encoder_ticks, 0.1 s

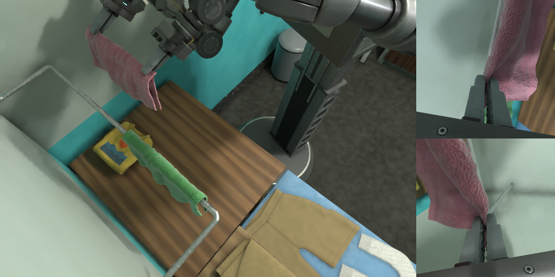R joints 44 -10 13 117 -19 -102 -95, 662 -252 1341, 85 4 -53, 52 14 84, 5. L joints 118 -12 -107 97 -84 -31 119, 609 -48 1340, 86 1 -52, -51 -13 -85, 5. Torso joints 945. Base. Camera 733 437 1882, -23 -39 -89, -84 54 -2
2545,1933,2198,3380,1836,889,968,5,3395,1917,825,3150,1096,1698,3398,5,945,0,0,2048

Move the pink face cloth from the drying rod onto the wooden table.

2509,1908,2215,3438,1840,899,940,0,3435,1880,775,3211,1098,1709,3499,0,943,0,0,2048
